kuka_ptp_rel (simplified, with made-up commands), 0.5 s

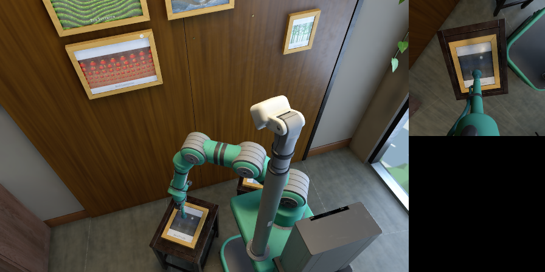R joints -54 57 25 85 -3 14 87, 348 404 561, 1 1 -100, -59 -81 -1, 40. Torso joints 580. Camera -395 412 2088, 64 -14 -76, -27 -96 -5

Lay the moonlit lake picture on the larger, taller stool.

PTP_REL {A1 0.01, A2 -1.49, A3 0.01, A4 1.14, A5 -0.11, A6 0.40, A7 -0.10}
